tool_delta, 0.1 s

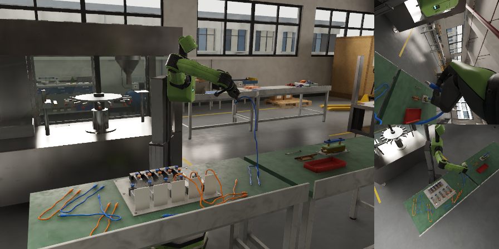R 310 288 1742, 66 73 17, -6 -18 98, 0, tips 18 36 106, 19 56 108, 7 45 62, -10 43 56. Base. Camera 1629, 0 24 97, 100 -1 0

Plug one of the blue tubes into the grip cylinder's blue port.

R506521489491499483501t500512494i503487490m500500501r500500500 B500500500
